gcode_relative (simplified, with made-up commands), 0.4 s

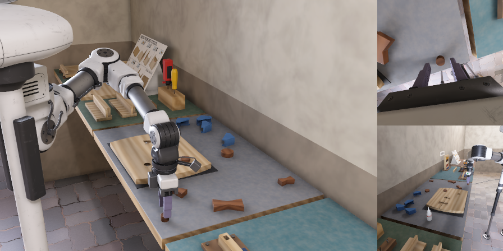R 467 -244 891, 0 0 -100, -64 -77 0, 48. Base. Camera -303 -833 1535, 77 51 -38, 56 -83 2

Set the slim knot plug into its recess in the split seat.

G91 G1 X0.1 Y0.0 Z-12.9 A0.0 B0.0 C0.0 S31.4
